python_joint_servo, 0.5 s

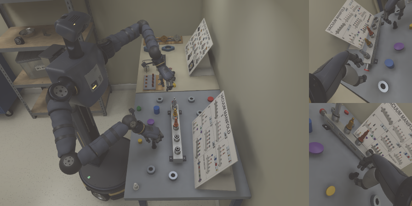R joints 54 49 -66 118 47 -65 35, 500 -125 65, 1 0 -100, 85 52 0, 32, tips 15 23 124, 24 70 125, 6 71 126, -10 41 65, -21 39 60. L joints 96 72 -100 129 68 -54 35, 458 219 154, 0 0 -100, -87 49 0, 32, tips 15 -23 124, 24 -70 126, 7 -70 125, -10 -40 66, -22 -39 60. Torso joints 713. Base. Camera 833 -791 1062, -30 65 -69, 93 35 -7
right.servo_j([0.941, 0.847, -1.160, 2.058, 0.815, -1.133, 0.612])
right.gripper.move(0.032)
right.move_thumb(0.015, 0.023, 0.124)
right.move_index(0.024, 0.070, 0.125)
right.move_middle(0.006, 0.071, 0.126)
right.move_ring(-0.010, 0.041, 0.065)
right.move_little(-0.021, 0.039, 0.060)
left.servo_j([1.674, 1.256, -1.739, 2.259, 1.195, -0.939, 0.615])
left.gripper.move(0.032)
left.move_thumb(0.015, -0.023, 0.124)
left.move_index(0.024, -0.070, 0.126)
left.move_middle(0.007, -0.070, 0.125)
left.move_ring(-0.010, -0.040, 0.066)
left.move_little(-0.022, -0.039, 0.060)
torso.move(0.713)
base.move(0.000, 0.000, 0.000)

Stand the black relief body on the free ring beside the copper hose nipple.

right.servo_j([0.886, 0.838, -1.181, 2.016, 0.767, -1.071, 0.605])
left.servo_j([1.674, 1.256, -1.740, 2.258, 1.195, -0.938, 0.614])
left.move_little(-0.021, -0.039, 0.059)
